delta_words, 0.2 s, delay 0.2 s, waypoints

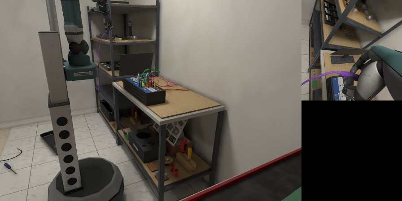R -338 38 1673, -3 100 -8, 29 8 95, 2, tips 18 34 106, 18 58 108, 6 45 63. Base. Camera 1339, 0 35 94, 100 0 0

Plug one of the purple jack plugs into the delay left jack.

R right 0 tipaway 0 close 2t501507497i501494497m500500500 B500500500
